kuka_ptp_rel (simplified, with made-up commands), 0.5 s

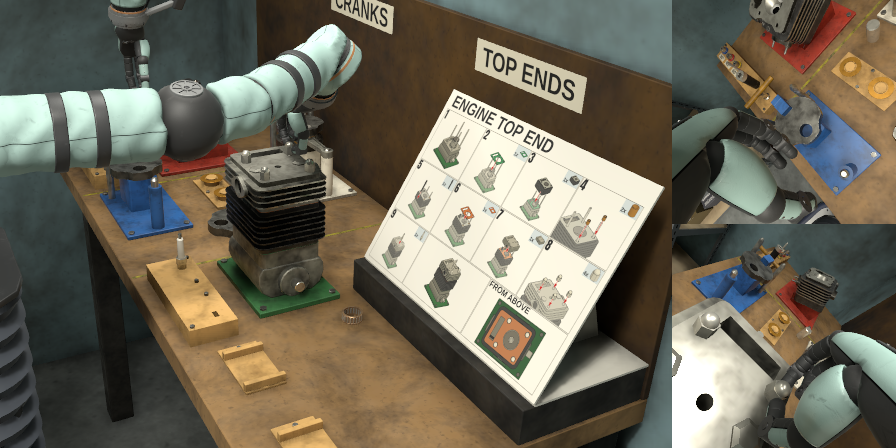R joints 90 28 -60 43 137 -90 -34, 621 -34 994, 0 0 -100, 0 100 0, 5, tips 15 27 90, 15 53 92, 6 37 62. L joints 119 73 -104 112 -107 104 -67, 456 230 1047, -1 -42 -91, 0 -91 42, 32, tips 13 -16 105, 20 -61 105, 5 -62 105. Torso joints 239. Base. Camera 96 -1165 1477, 42 79 -44, 89 -46 2

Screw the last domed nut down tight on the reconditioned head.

R: PTP_REL {A1 2.34, A2 14.88, A3 -16.08, A4 32.33, A5 -27.91, A6 32.37, A7 51.33}
R: GRIP(0.0)
R: SET_thumb({thumb_x 0.3, thumb_y 5.5, thumb_z -3.7})
R: SET_index({index_x 2.2, index_y -10.8, index_z -5.1})
R: SET_middle({middle_x 0.0, middle_y 0.0, middle_z -3.1})
L: PTP_REL {A1 0.10, A2 0.09, A3 0.00, A4 0.03, A5 0.01, A6 0.07, A7 -0.08}
L: GRIP(32.6)
